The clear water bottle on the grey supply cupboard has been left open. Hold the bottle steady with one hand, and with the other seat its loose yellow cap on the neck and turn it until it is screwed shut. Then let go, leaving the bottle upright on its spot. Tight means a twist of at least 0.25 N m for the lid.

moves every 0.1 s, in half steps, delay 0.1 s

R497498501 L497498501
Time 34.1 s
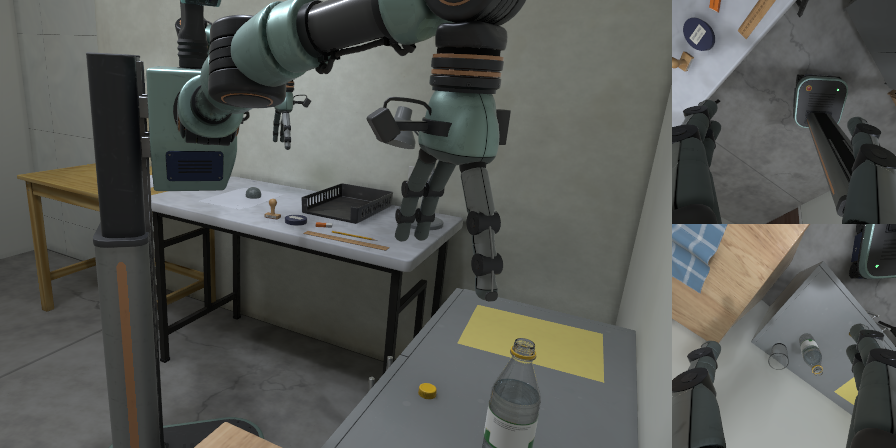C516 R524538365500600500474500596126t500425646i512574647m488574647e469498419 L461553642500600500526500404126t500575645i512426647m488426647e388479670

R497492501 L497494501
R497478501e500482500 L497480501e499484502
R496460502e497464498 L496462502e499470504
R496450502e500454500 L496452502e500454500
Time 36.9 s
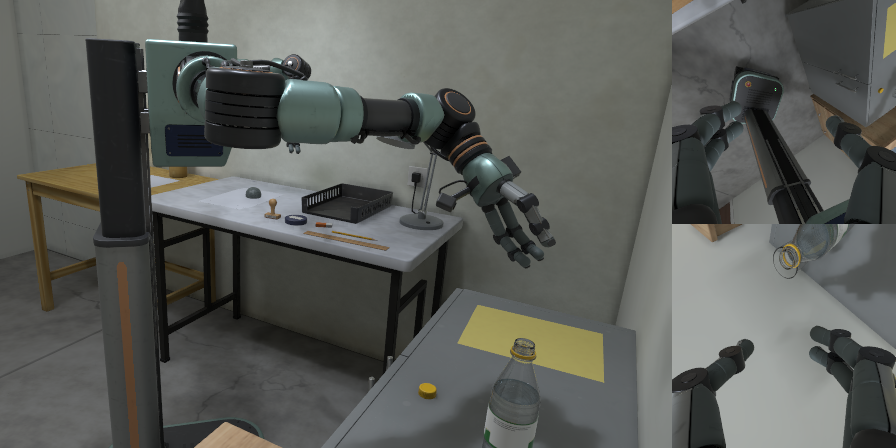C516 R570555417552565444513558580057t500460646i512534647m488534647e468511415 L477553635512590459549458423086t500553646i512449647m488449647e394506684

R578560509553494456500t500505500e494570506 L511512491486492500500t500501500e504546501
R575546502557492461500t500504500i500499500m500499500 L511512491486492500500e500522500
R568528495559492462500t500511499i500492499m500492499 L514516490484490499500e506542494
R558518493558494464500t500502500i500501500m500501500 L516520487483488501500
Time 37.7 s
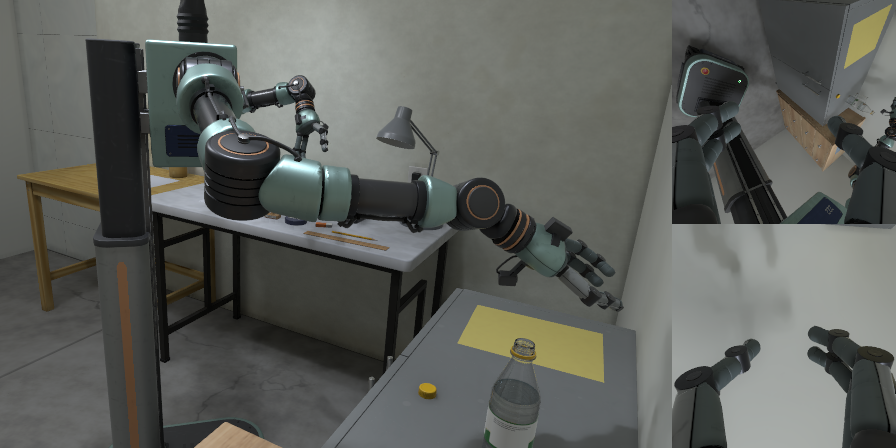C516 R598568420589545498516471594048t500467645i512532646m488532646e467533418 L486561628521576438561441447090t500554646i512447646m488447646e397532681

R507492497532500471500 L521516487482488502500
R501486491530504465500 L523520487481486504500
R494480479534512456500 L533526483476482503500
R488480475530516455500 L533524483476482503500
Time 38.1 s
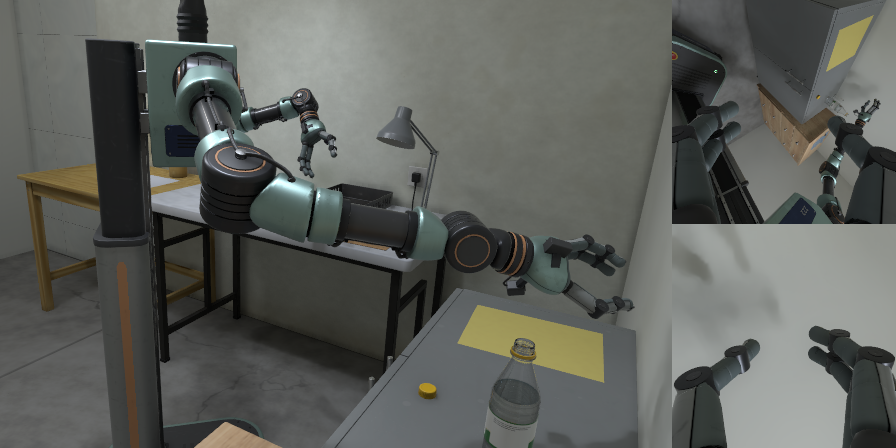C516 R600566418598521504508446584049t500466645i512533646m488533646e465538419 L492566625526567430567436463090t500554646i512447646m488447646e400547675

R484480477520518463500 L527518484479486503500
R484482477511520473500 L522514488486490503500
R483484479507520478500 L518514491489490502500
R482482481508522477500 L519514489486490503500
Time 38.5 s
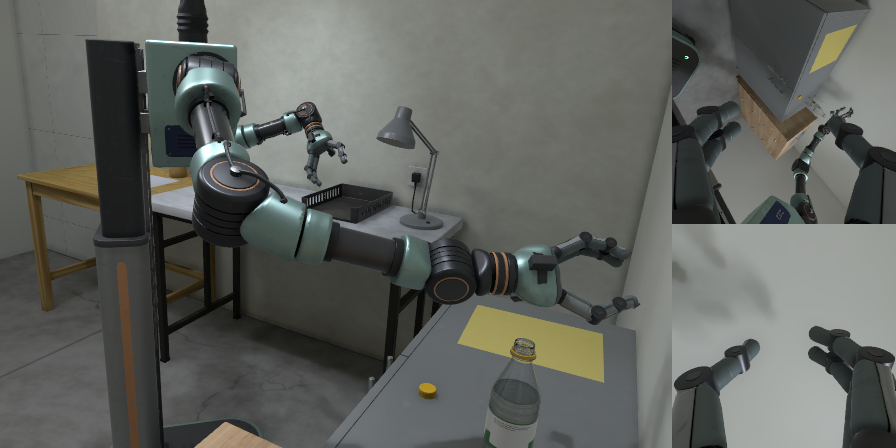C516 R598562412600496491504434575049t500466645i512533646m488533646e463543421 L498570622531557424572433480090t500554646i512447646m488447646e403559667

R476476475509532475500 L527518484481488504500
R472472467511544473500 L537522481477484506500
R468472465513552480500 L546524478476482508500
R466474461519560489500 L551526474473482511500
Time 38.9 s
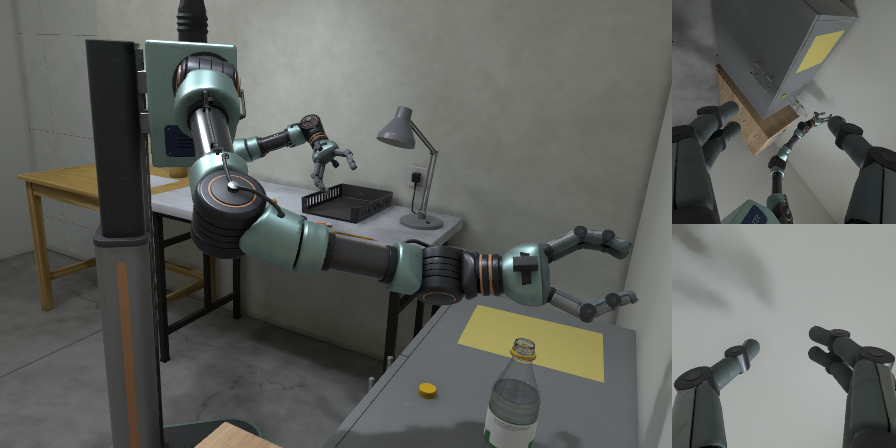C516 R592557405592480465510428568049t500466645i512533646m488533646e461548423 L505574618537547420576435497090t500554646i512447646m488447646e407568659

R468480465526562501500 L555528472472482513500
R472490470532558509500 L558528471472482513500
R475496476537550517500 L558524471475482512500
R476502482539544524500 L556522470477484513500
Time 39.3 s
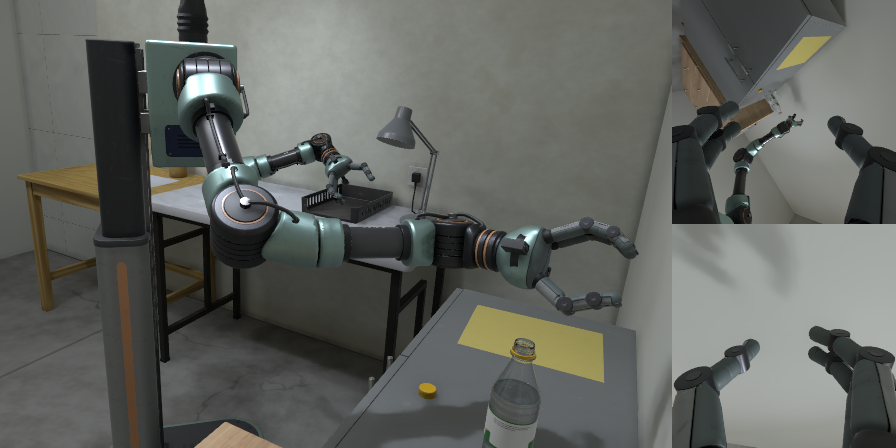C516 R586554397568493427537417542049t500466645i512533646m488533646e466554429 L518580611544534417580444520090t500554646i512447646m488447646e416579645

R478506486542538530500 L556520470478486514500
R479508488546532535500 L557520468480486516500
R479510491547526538500 L559518469482486517500
R478510493547520541500 L560518468482488517500
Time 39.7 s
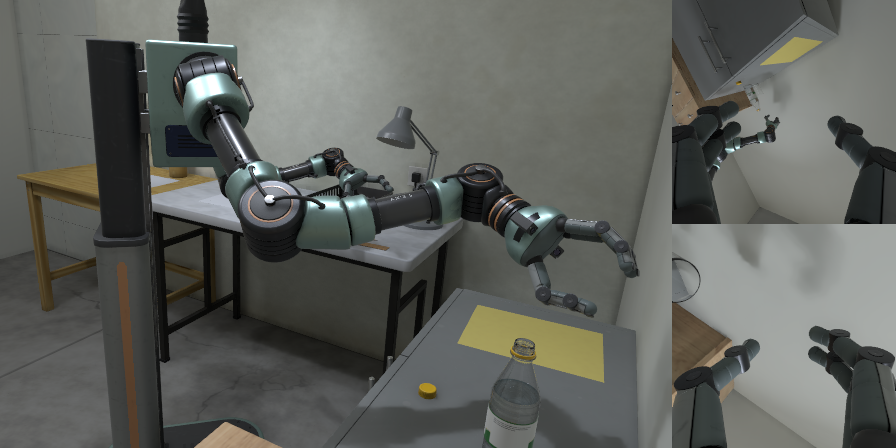C516 R581557394544533416562422502049t500466645i512533646m488533646e476553433 L531585604550526417583458537090t500554646i512447646m488447646e425583632

R475510498550512540500 L560516468483490518500
R474510499551506539500 L559514469486490517500
R470510502552502537500 L557510468486490517500
R468510505556498535500 L558510467488490518500
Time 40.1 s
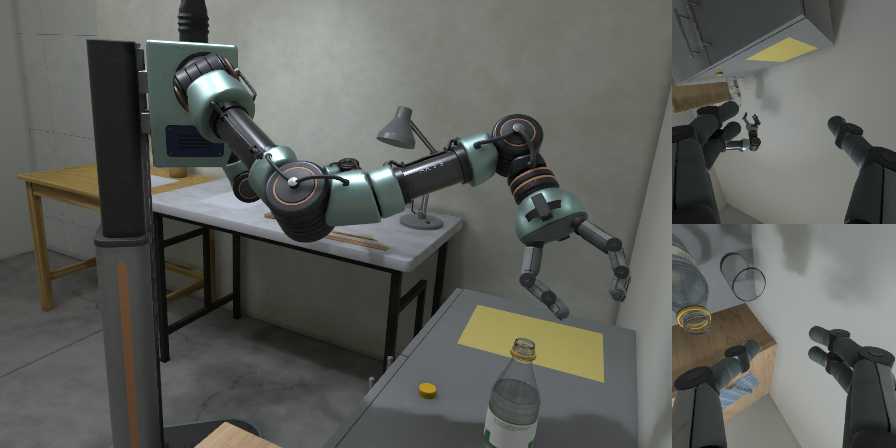C516 R576561393522571433581449471049t500466645i512533646m488533646e486546436 L545589597553522418584475547090t500554646i512447646m488447646e437582623

R466510508558494532500 L560510468489490519500
R463510512559492527500 L558510467492490519500
R463508512556490520500 L553510468493492517500
R465508513550492514500 L545508472494492516500
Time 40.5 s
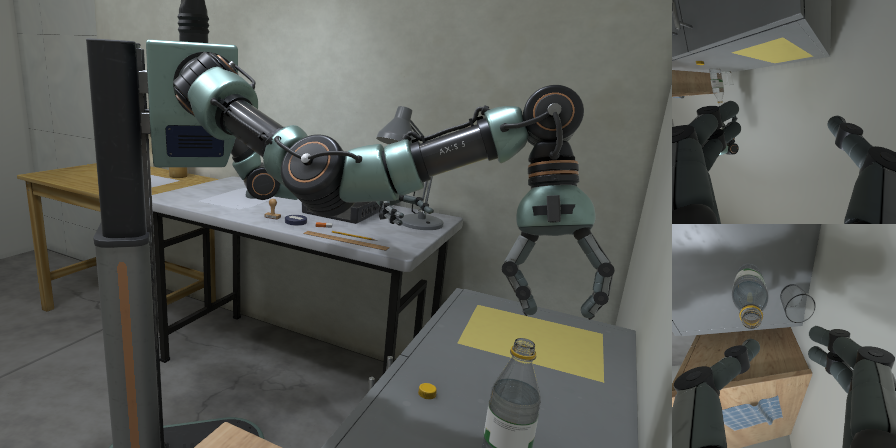C516 R569565396505596472591484461049t500466645i512533646m488533646e493536436 L558591589555524420583491554090t500554646i512447646m488447646e448578616

R472506510539494509500 L535504480497494512500
R477504509528494504500 L524500485496496509500
R484500506515496503500 L514500493498496506500
R491498503506500502500
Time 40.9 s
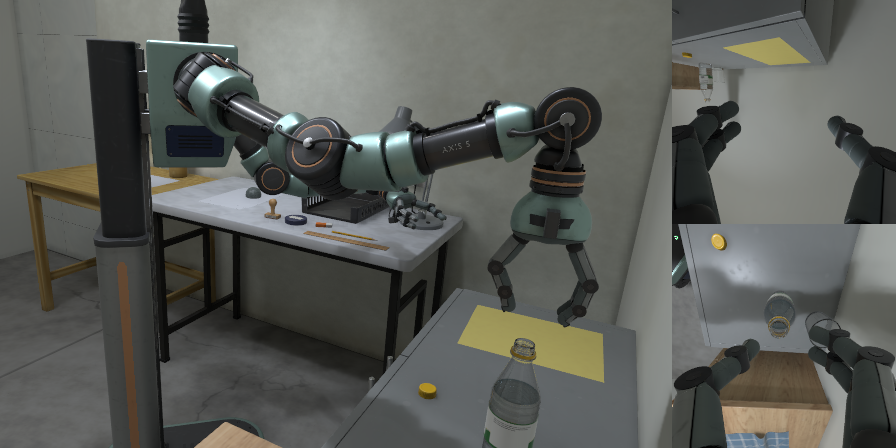C516 R564567399500600498593499463049t500466645i512533646m488533646e495529435 L566593585556526421582500558090t500554646i512447646m488447646e455574613

hold
hold
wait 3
R493496503 L495496504
R492494504
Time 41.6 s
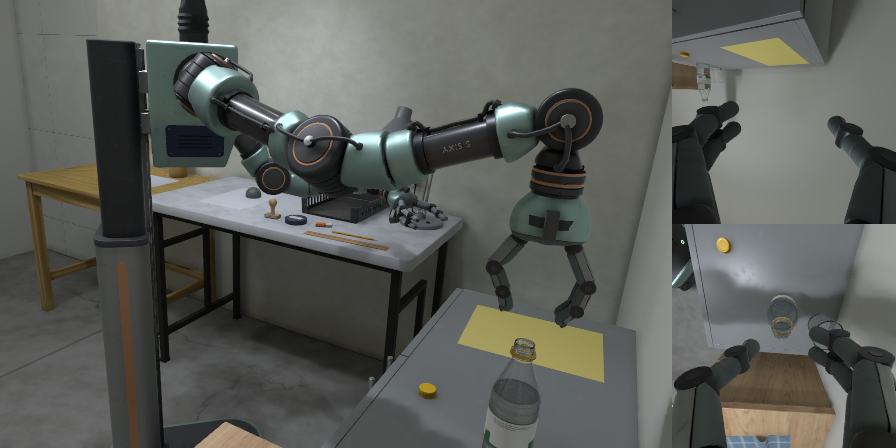C516 R563567399500600500593500463049t500466645i512533646m488533646e495528435 L566593585556526422581500558090t500554646i512447646m488447646e456574612

hold
R494496501
hold
R496500502
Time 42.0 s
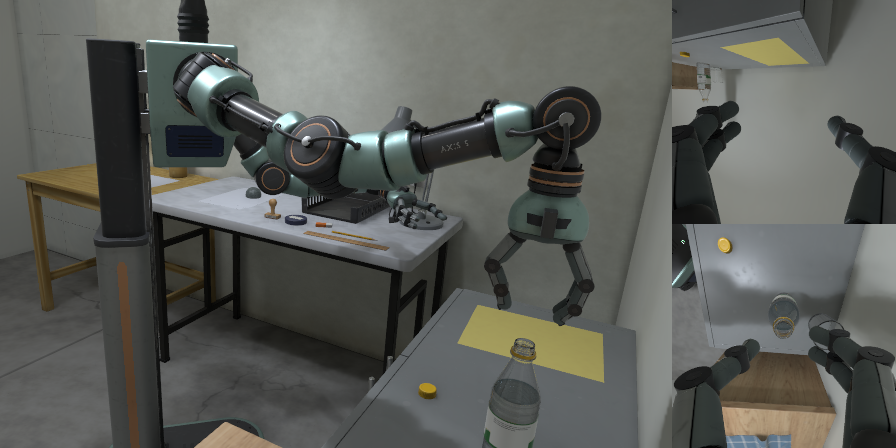C516 R563566399500600500593500463049t500466645i512533646m488533646e494529434 L566593585556526422581500558090t500554646i512447646m488447646e455574612

R494508501
R493520500
R493532500
R491540499t500504500i500496500m500496500
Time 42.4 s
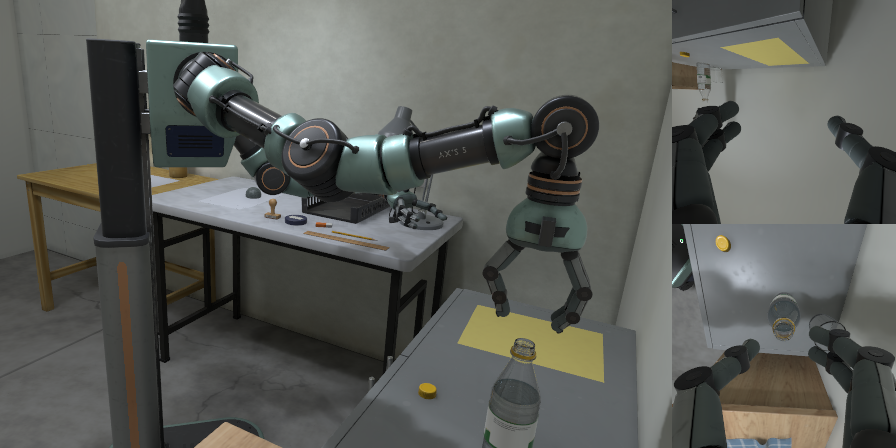C516 R563570399500600500593500463049t500466645i512533646m488533646e494530434 L566593585556526422581500558090t500554646i512447646m488447646e455574612

R493538500t500503500i500498500m500498500
R493530500t500510498i500493499m500493499
R493524503t500501500i500499500m500499500
R493518500t500508498i500493499m500493499
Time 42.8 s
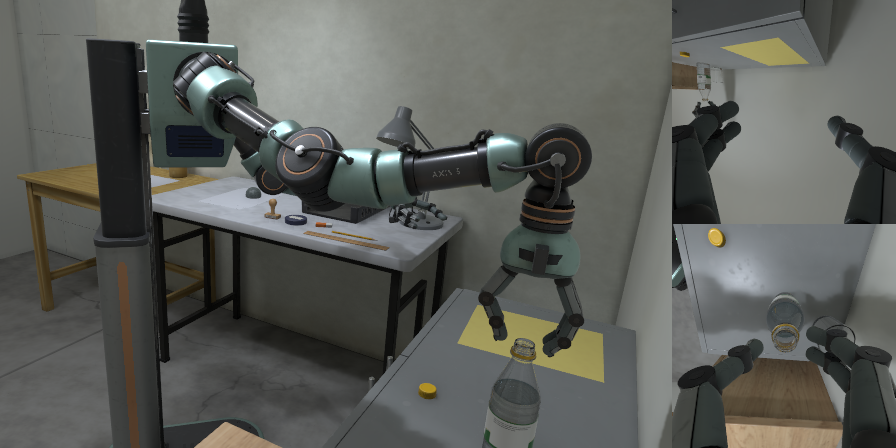C516 R562578398500600500593500463040t500472645i512529646m488529646e491533433 L566593585556526422581500558090t500554646i512447646m488447646e455574612

R494508501t500498501i500500501m500500501
hold
hold
Rt500503501i500496500m500496500
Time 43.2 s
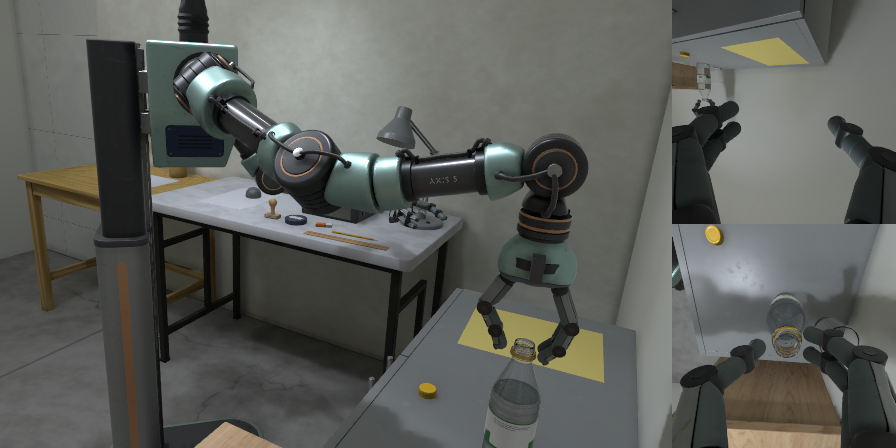C516 R562580398500600500593500463039t500472645i512528647m488528647e491534433 L566593585556526422581500558090t500554646i512447646m488447646e455574612

Ri500494500m500494500
Rt500505500
Rt500506500i500495500m500495500
Rt500506500i500495500m500495500
Rt500506500i500494500m500494500
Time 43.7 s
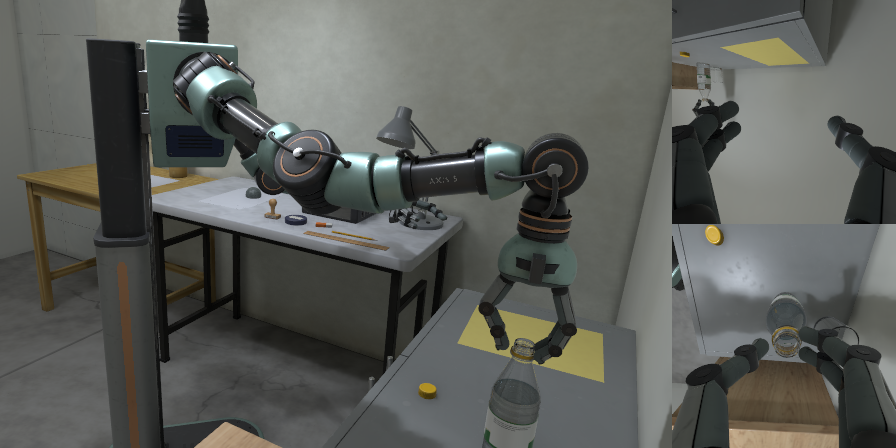C516 R561580398500600500593500463028t500477646i512522647m488522647e491534433 L566593585556526422581500558090t500554646i512447646m488447646e455574612

Rt500506500i500499500m500495500
Rt500506500m500494500
Rt500500499m500494500
Rt500504498i500494498m500497498
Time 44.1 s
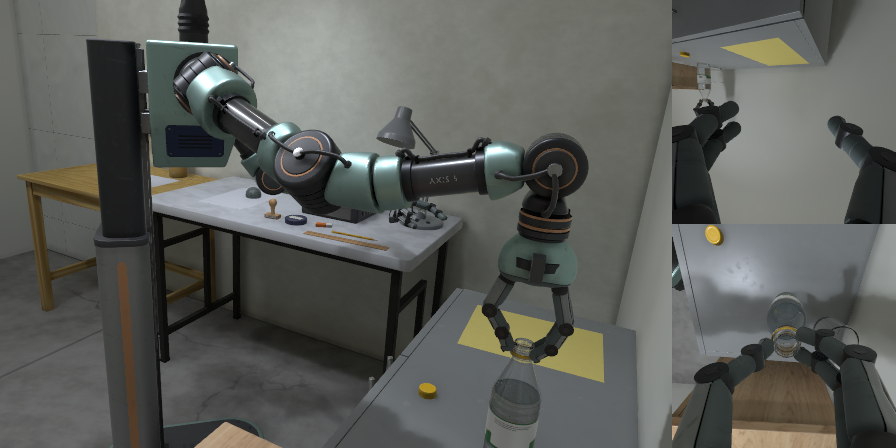C516 R562580398500600500593500463019t500483646i512521647m488517647e491534433 L566593585556526422581500558090t500554646i512447646m488447646e455574612

Rt500511495i500488496m500492496
Rt500513495
Rt500515495i500489497m500491497
Rt500515494i500488496m500491497
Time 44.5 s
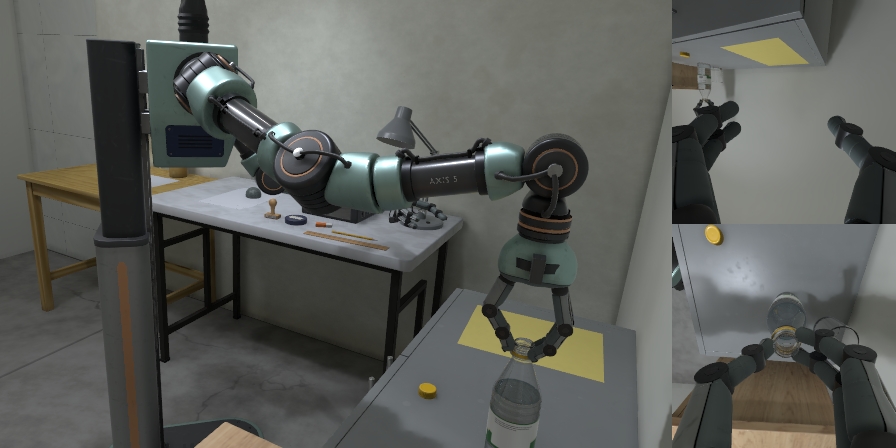C516 R562580398500600500593500463016t500484645i512519646m488515646e491534433 L566593585556526422581500558090t500554646i512447646m488447646e455574612

Ri500487496m500490497
Rm500489496
Rt500515493i500486495
R496494502i500485495
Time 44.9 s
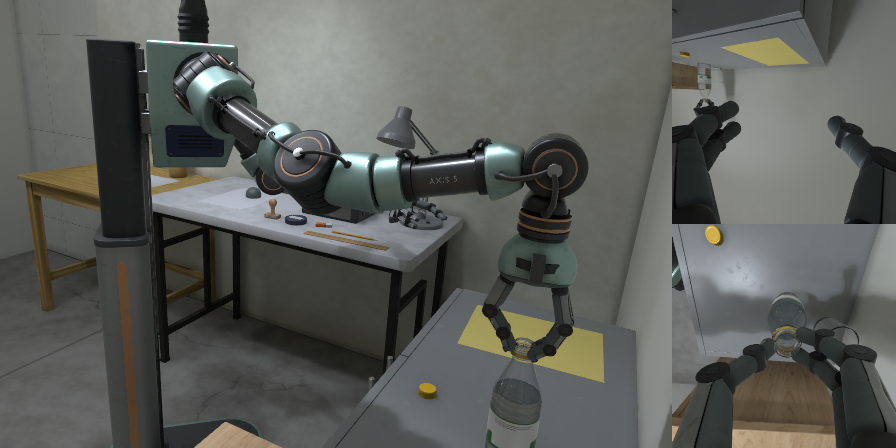C516 R562580398500600500593500463015t500484645i512519647m488515646e490534433 L566593585556526422581500558090t500554646i512447646m488447646e455574612

R496484502t500516493
R496474507m500488496
R502468518499496497500t500518492i500483494m500487495
R512468537499492497500t500519491i500482493m500486494
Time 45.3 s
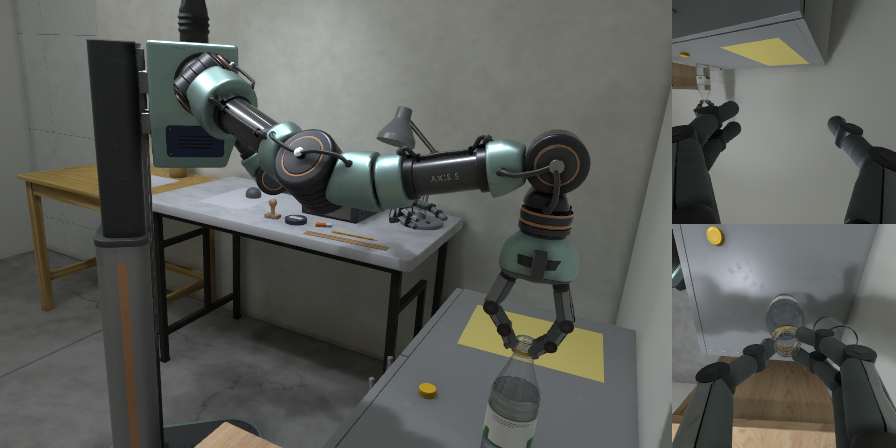C516 R562578398499600500593501463015t500485645i512519647m488515646e491533433 L566593585556527422581500558090t500554646i512447646m488447646e455574612

R522474558500486500500
R531478573500482500500
R537484585500482500500m500487495
R542486593500482500500
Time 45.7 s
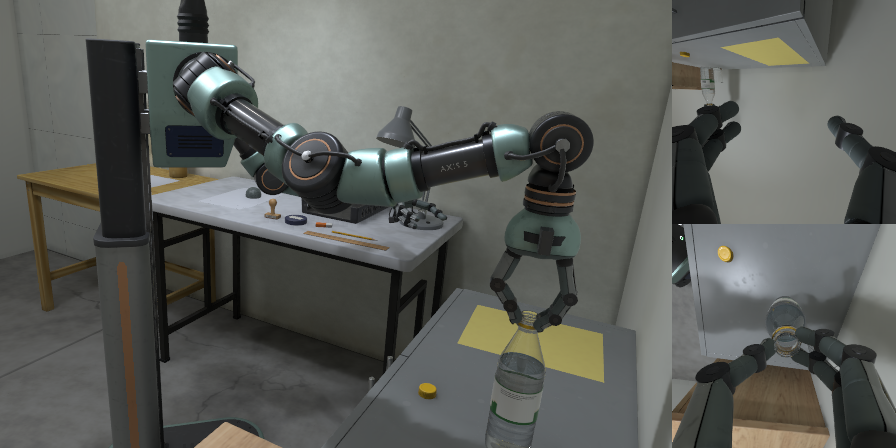C516 R567574409500600500596500472015t500485645i512519647m488514646e494535437 L566593585556527422581500558090t500554646i512447646m488447646e455574612

R542488595500482500500
R542490593500482500500
R542492595501480498500
R541492594501482498500
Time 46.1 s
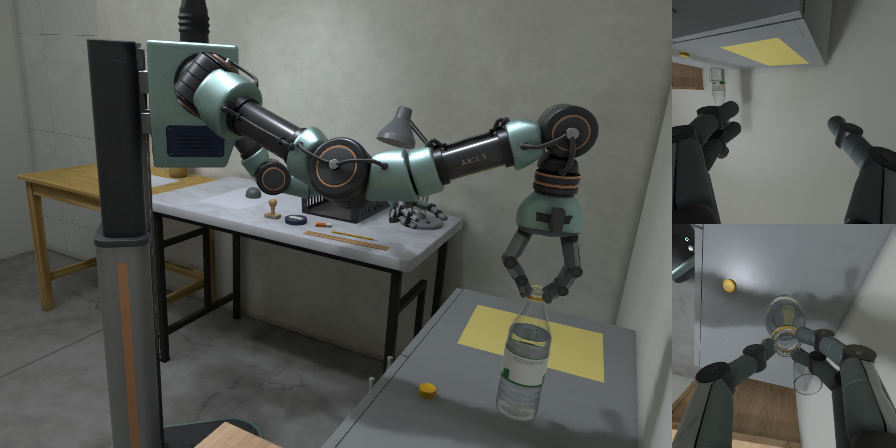C516 R577573429500600500599500485015t500485645i512519647m488514646e503537449 L566593585556527422581500558090t500554646i512447646m488447646e455574612

R541494597500482500500
R538494598498482499500
R532494600498480499500
R525494600501482498500
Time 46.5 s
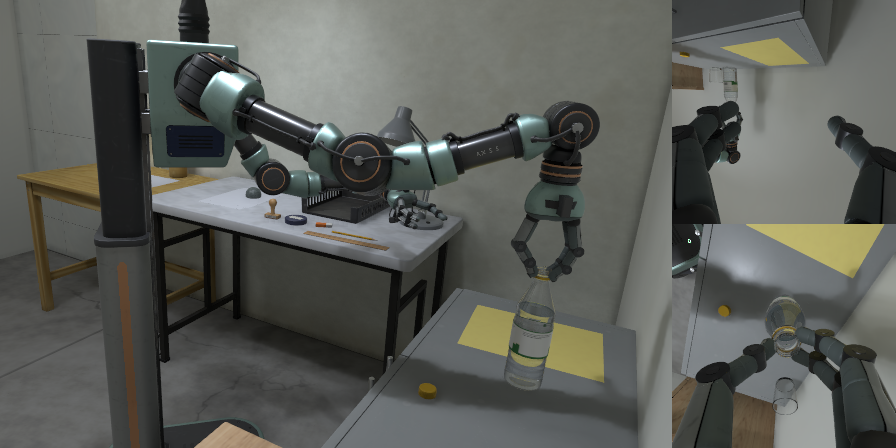C516 R587572449500600500600500499015t500485645i512519647m488514646e511535463 L566593585556527422581500558090t500554646i512447646m488447646e455574612

R519494601501482498500
R515494604500482500500
R510494605500482500500
R505492604501482498500
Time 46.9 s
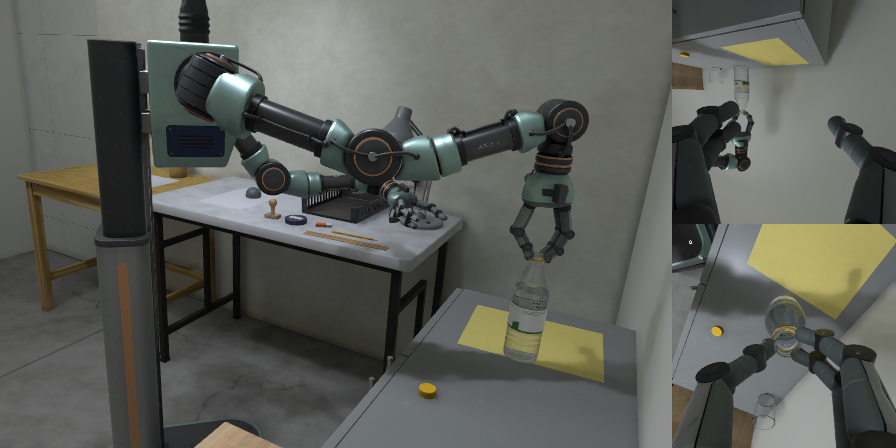C516 R593573470500600500599500513015t500485645i512519647m488514646e515534476 L566593585556527422581500558090t500554646i512447646m488447646e455574612

R498494604501482498500
R492494605500480500500
R488494605500480500500
R485494605500482500500
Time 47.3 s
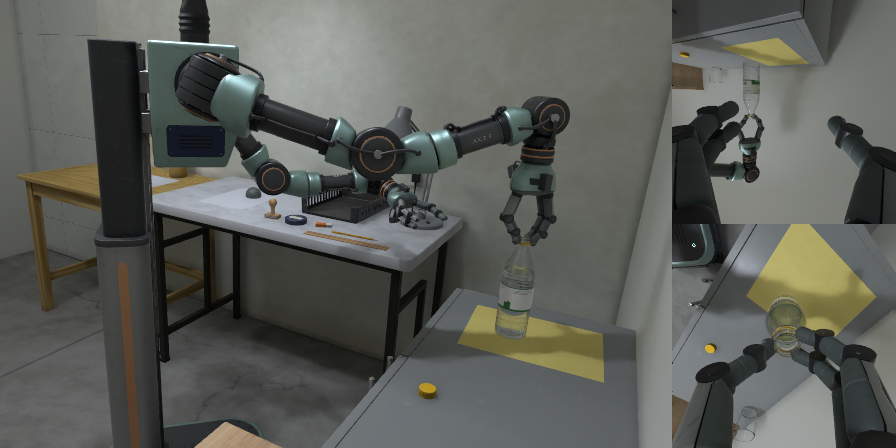C516 R594573493500600500596500527015t500485645i512519647m488514646e516534489 L566593585556526422581500558090t500554646i512447646m488447646e455574612

R481494605500482500500
R479494601500482500500
R476494602501482498500
R471494601501482498500
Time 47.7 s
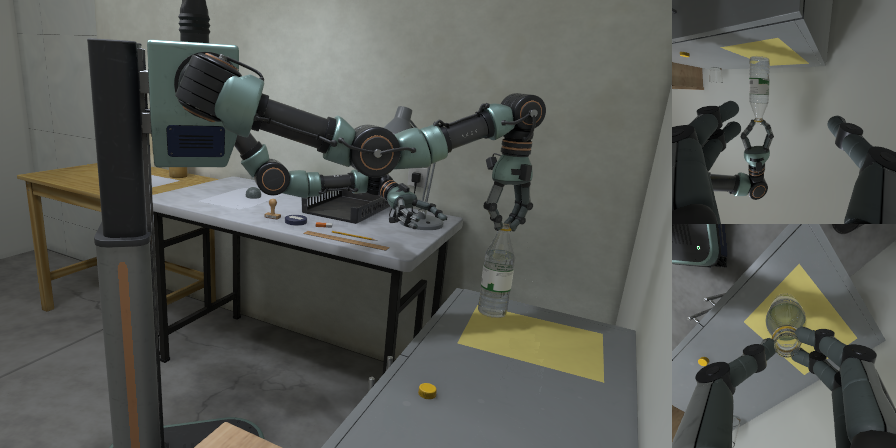C516 R592573515500600500592500540015t500485645i512519647m488514646e515535502 L566593585556526422581500558090t500554646i512447646m488447646e455574612

R467494603500482500500
R467494600500482500500
R465494599500480500500
R463494595500482500500 L497498498
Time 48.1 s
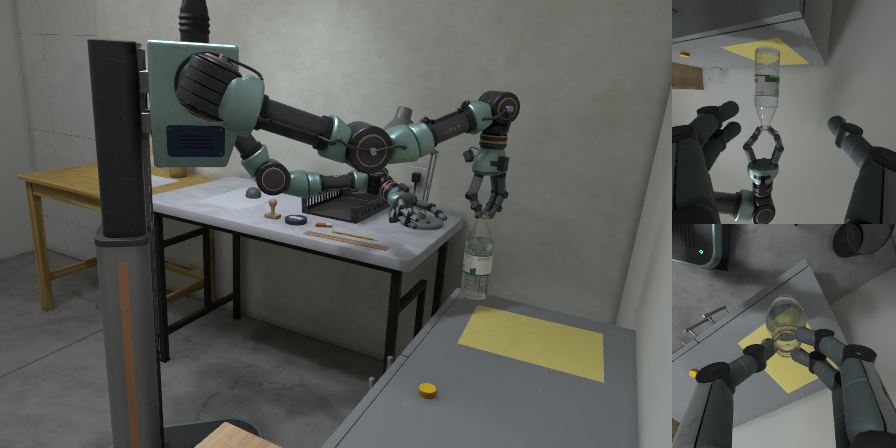C516 R586572537500600500585500552015t500485645i512519647m488514646e512535514 L566593585556526422581500558090t500554646i512447646m488447646e455574612

R463494595500482500500 L502498489
R465496589503482499500 L509500479
R468496580503480499500 L517502471
R472494563500482500500 L522506467t500495500i500505500m500505500
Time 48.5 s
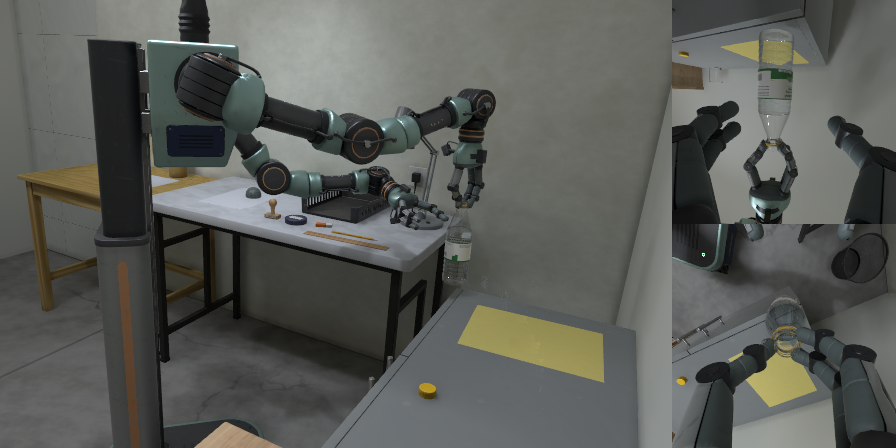C516 R579572558500600500577500564015t500485645i512519647m488514646e508532526 L567593583556526421581500558090t500554646i512447646m488447646e456573611

R479494546500486500500 L524504463t500494500i500506500m500506500
R486496529500490500500 L523504462
R491494513 L518502466i500504500m500504500
R493494503 L512502474500502500500
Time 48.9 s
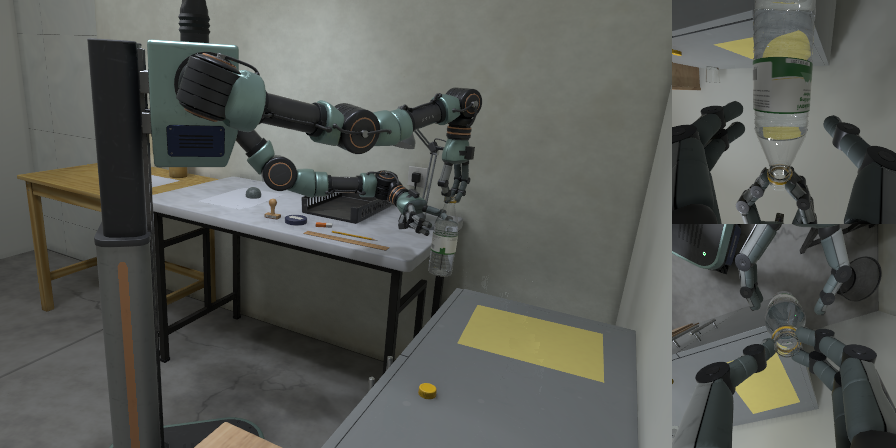C516 R576572570500600500570500572015t500485645i512519647m488514646e507527531 L573595576556526421581500558080t500549646i512452646m488452646e461570607

L507500486t500499500
L501498496i500503500m500503500
Lt500495500i500506500m500506500
Lt500496500i500504500m500504500
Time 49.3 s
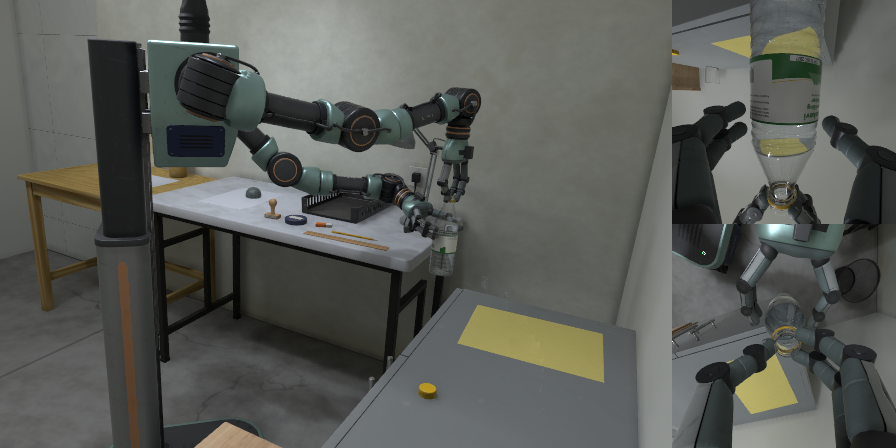C516 R576572570500600500569500572015t500485645i512519647m488514646e507527532 L575595572555526421582500557077t500548646i512454646m488454646e464567606

Lt500496500i500505500m500505500
Lt500496500i500505500m500505500
Lt500495500i500505500m500505500
Lt500495500i500505500m500505500
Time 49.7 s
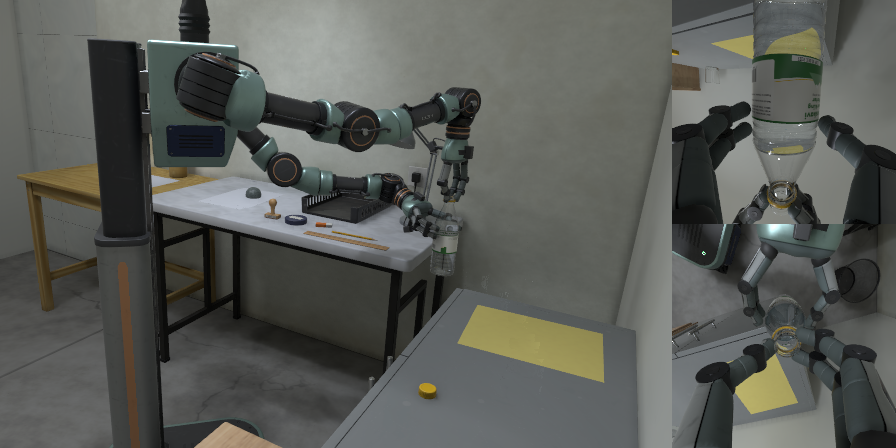C516 R576572570500600500569500572015t500485645i512519647m488514646e507527531 L575595572555526421582500557067t500544646i512460646m488460646e464567606

Lt500495500i500505500m500505500
Lt500495500i500505500m500500501
Lt500499500i500501500m500501500
Lt500491498i500506499m500507499
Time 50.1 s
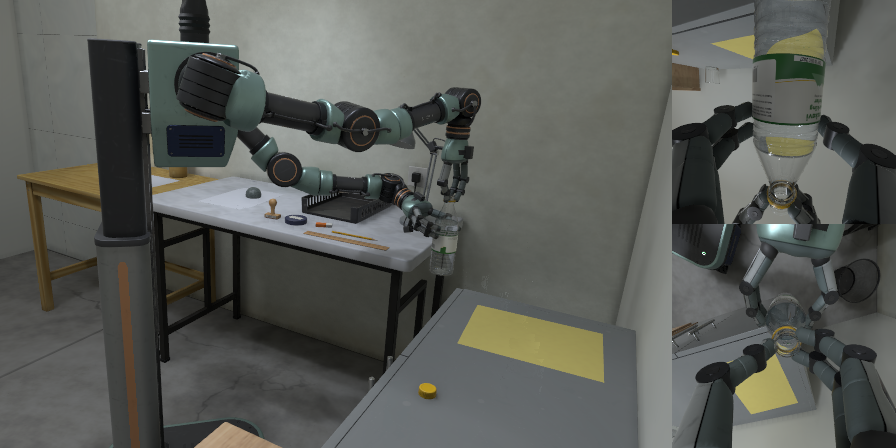C516 R576572570500600500569500572015t500485645i512519647m488514646e507527531 L575595572555526421582500557059t500540646i512464646m488463647e464567606

Lt500483497i500512498m500514498
Lt500478495i500517497m500517497
hold
Lt500478495i500518497m500518497
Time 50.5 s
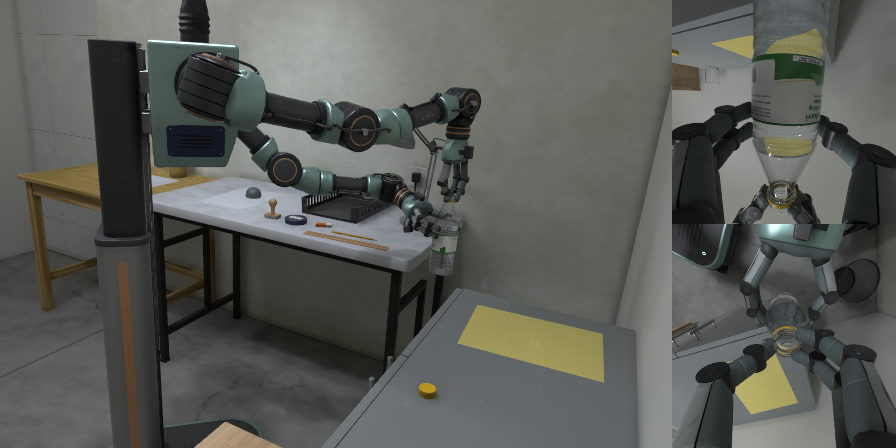C516 R576572570500600500569500572015t500485645i512519647m488514646e507527531 L575595572555526421582500557056t500538645i512464646m488465646e464567606

hold
hold
hold
hold
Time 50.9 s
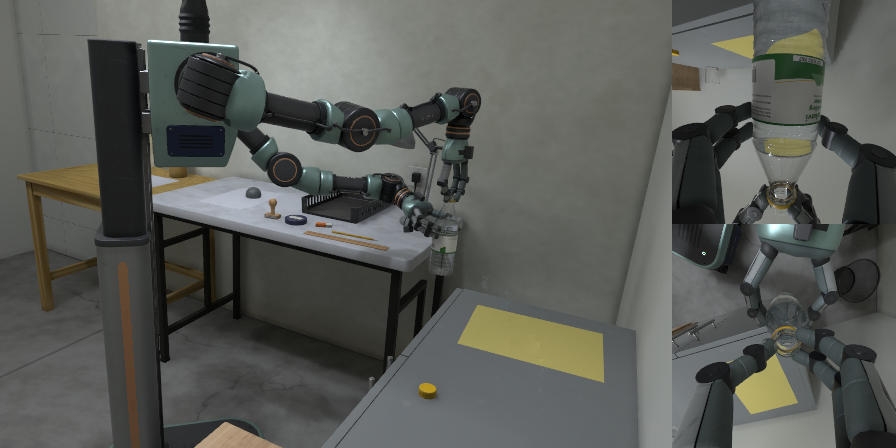C516 R576572570500600500569500572015t500485645i512519647m488514646e507527531 L575595572555526421582500557056t500538645i512465646m488465647e464567606

R493494496 L497494498
R494494494
hold
hold
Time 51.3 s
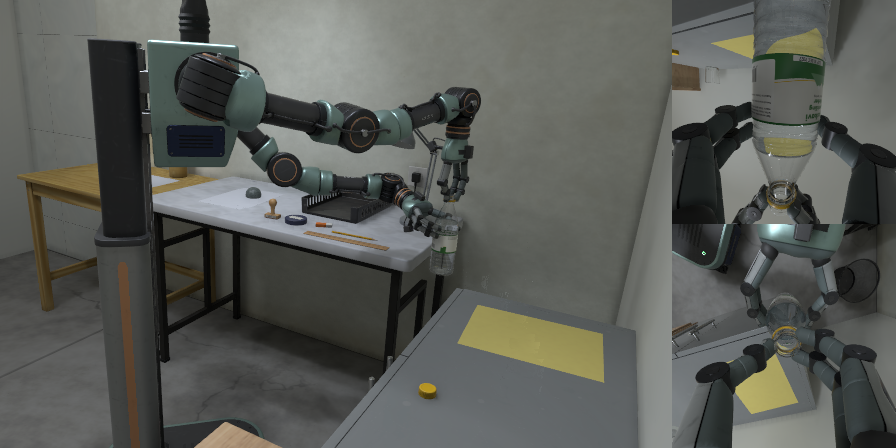C516 R576572570500600500569500572015t500485645i512519647m488514646e507528531 L575595572555526421582500557056t500538645i512465646m488465647e464567606

L496496499
R494498498t500514494i500486495m500490496
Rt500505499i500495499m500496499
Rt500499500i500501500m500501500
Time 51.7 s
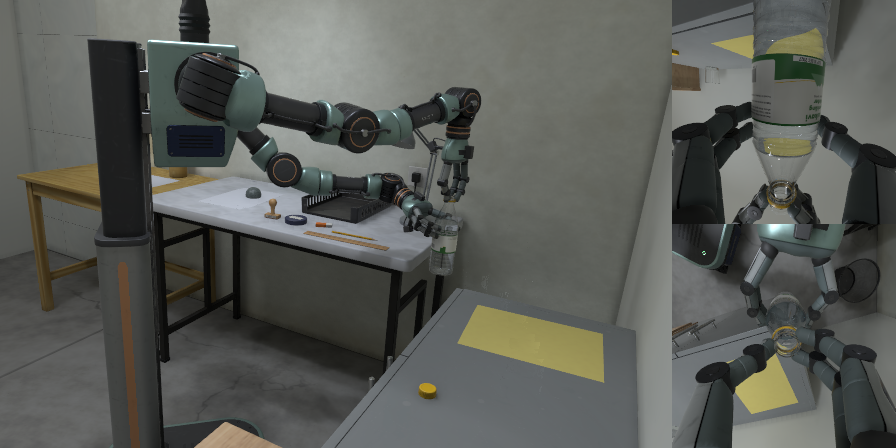C516 R576572570500600500569500572015t500485645i512519647m488514646e507528531 L575595572555526421582500557056t500538645i512465646m488465647e464567606

Rt500498500i500502500m500502500
Rt500497500i500503500m500503500
Rt500496500i500504500m500504500
Rt500491500i500508500m500509500
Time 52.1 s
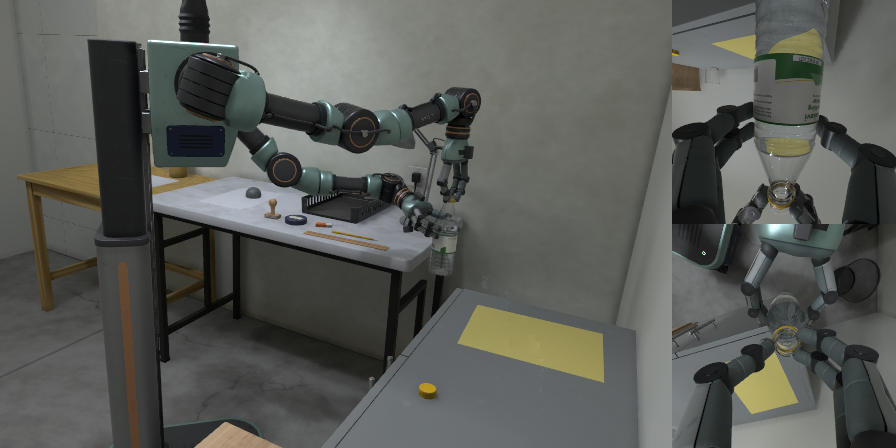C516 R576572570500600500569500572020t500482645i512522647m488517647e507528531 L575595572555526421582500557053t500537645i512466646m488467647e464567606

Ri500505500
R495498497i500502500
hold
R495496497t500496500i500502500m500504500
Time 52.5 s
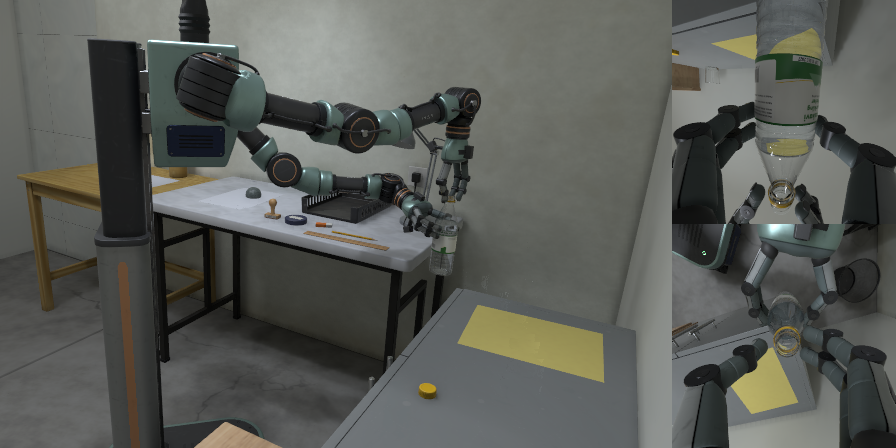C516 R576572570500600500569500572035t500474646i512527647m488525647e507528531 L575595572555526421582500557051t500536645i512467646m488467647e464567606

R494486498t500492500i500506500m500508500
R494474498t500493500
R493468500
R494468498501498498500
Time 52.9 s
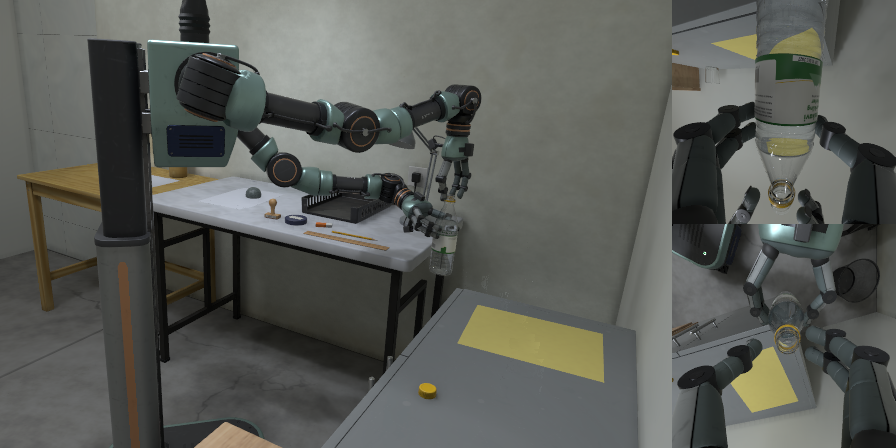C516 R575570570500600500569500572046t500468646i512531647m488531647e507527531 L575595572555526421582500557051t500536645i512467646m488467647e464567606

R501474488506492499500
R509484475510484499500
R519494457517474497500
R524502446521464494500
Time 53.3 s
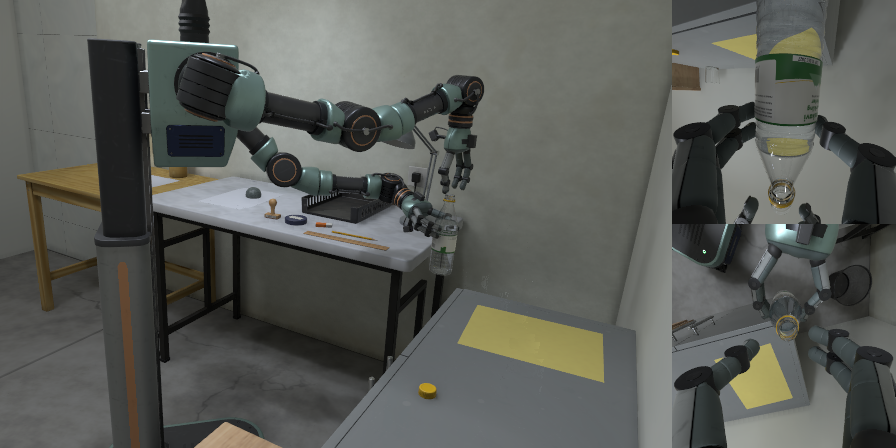C516 R577565568500600504565497576049t500466646i512533647m488533647e508527530 L575595572555526421582500557051t500536645i512467646m488467647e464567606

R524518432523454491500
R520532420523448487500
R508548409521446483500
R497558400518444481500
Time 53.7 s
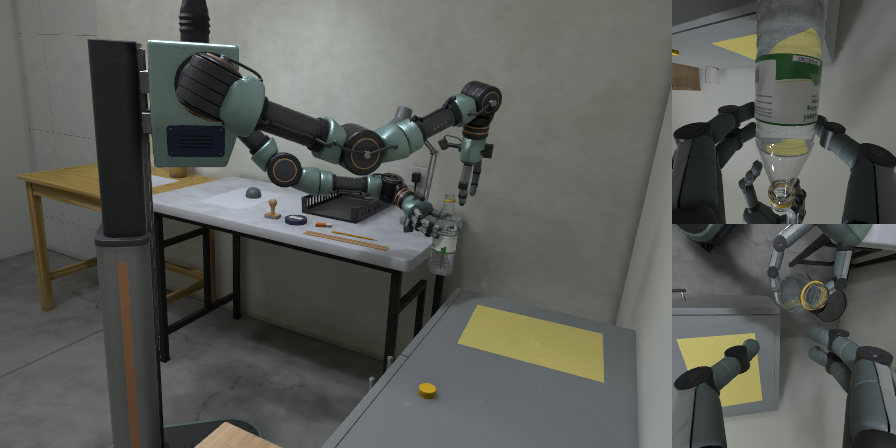C516 R582569555503598521537480591050t500466646i512533647m488533647e509539518 L575595572555526421582500557051t500536645i512467646m488467647e464567606

R485560396511444481500
R477560391506446480500
R469558391502448482500
R464554392497450483500
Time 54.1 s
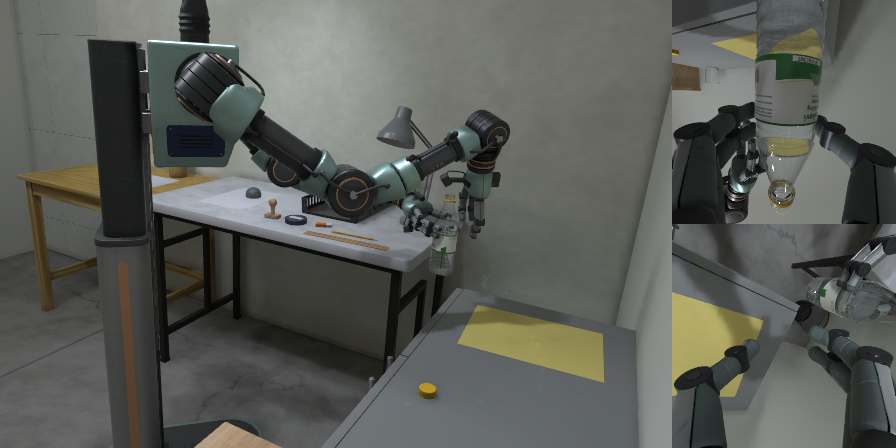C516 R580582532506595532493469595050t500466646i512533647m488533647e504557498 L575595572555526421582500557051t500536645i512467646m488467647e464567606

R461550392493452486500
R458548393490454486500
R456548389489454488500
R457544392488456489500
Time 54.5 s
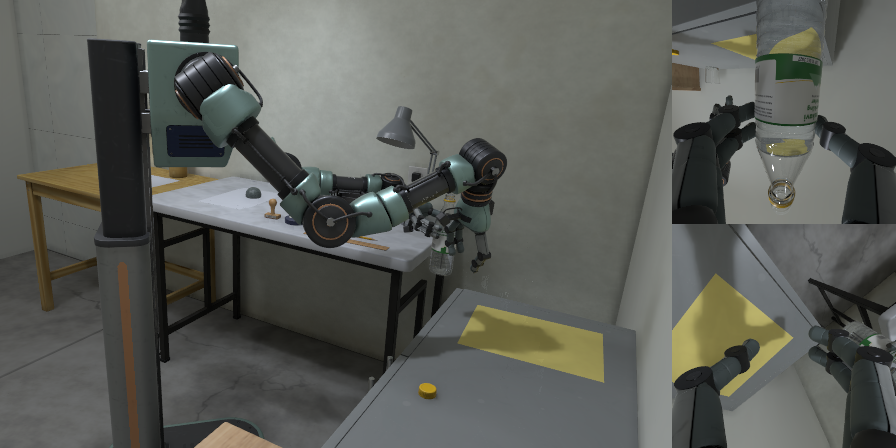C516 R572594508506595530456476587050t500466646i512533647m488533647e495567478 L575595572555526421582500557051t500536645i512467646m488467647e464567606

R455540391485456490500
R452540389484454492500
R451538393484456492500
R451536393483456493500
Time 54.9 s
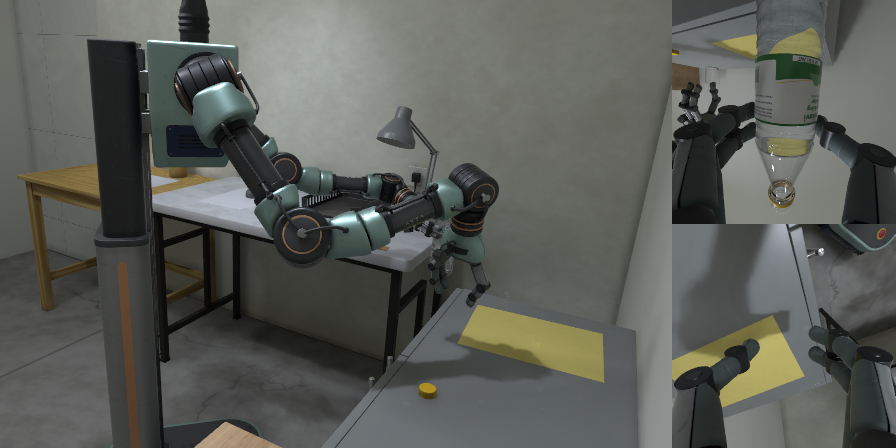C516 R562604484504598522428488569050t500466646i512533647m488533647e484568458 L575595572555526421582500557051t500536645i512467646m488467647e464567606

R448534394482454498500
R447532392481454499500
R451530400481458499500
R457524414486464500500
